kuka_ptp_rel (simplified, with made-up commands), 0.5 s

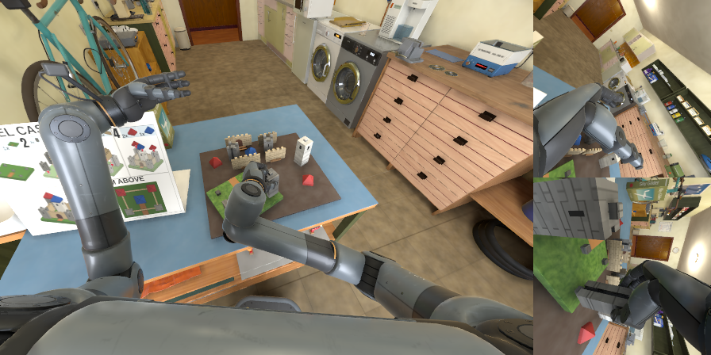R joints 26 12 -65 112 -31 -96 7, 485 19 133, 51 -60 -61, 76 65 0, 35, tips 16 21 123, 26 73 125, 6 73 125, -14 42 56. L joints 11 22 24 132 70 -68 78, 549 240 394, 27 -96 3, -95 -26 15, 96, tips 17 13 122, 29 -106 123, 6 -107 125, -18 -107 121. Torso joints 775. Base. Head 3 52. Camera 126 5 591, 62 4 -78, 6 -100 0

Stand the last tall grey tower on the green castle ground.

R: PTP_REL {A1 -1.02, A2 1.32, A3 -0.28, A4 0.94, A5 -0.58, A6 2.02, A7 1.31}
R: GRIP(20.1)
L: PTP_REL {A1 0.00, A2 0.01, A3 0.06, A4 -0.08, A5 0.08, A6 -0.01, A7 -0.06}
